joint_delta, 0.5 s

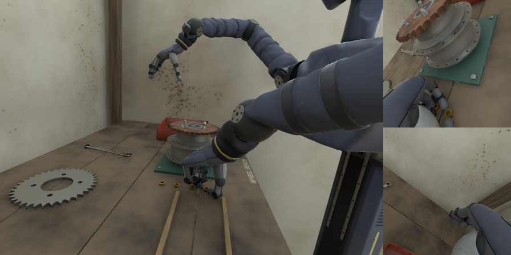R joints -24 135 28 103 98 -53 56, 563 -319 252, 0 0 -100, 98 -21 0, 96, tips 15 -12 123, 21 106 124, 4 106 125, -13 107 122, -28 104 102. L joints 101 50 -123 122 64 -32 30, 452 116 -5, 0 0 -100, -58 81 0, 8, tips 18 -29 106, 19 -59 107, 6 -45 63, -10 -43 56, -22 -42 51. Torso joints 638. Base. Camera 546 513 246, -13 -96 -23, -99 11 8

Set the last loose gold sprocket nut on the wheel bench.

R498502501498501500500500 L499499499498502501498533t496523501i497476500m500502511r500503507l501502506
